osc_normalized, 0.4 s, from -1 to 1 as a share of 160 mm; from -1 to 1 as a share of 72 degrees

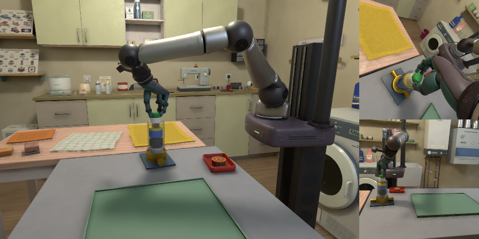R 558 69 1014, 1 0 -100, -75 -66 -1, 28, tips 15 25 124, 24 69 125, 6 67 125, -10 43 56, -22 41 51. Base. Camera 549 941 1187, -9 -97 -22, -100 10 0

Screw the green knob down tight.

[-0.001, -0.004, 0.002, -0.005, 0.001, 0.586, 0.25, 0.001, -0.009, 0.000, -0.001, 0.008, 0.000, 0.000, 0.022, 0.000, 0.002, 0.000, 0.021, 0.000, -0.012, 0.013, 0.000, 0.000, 0.000]
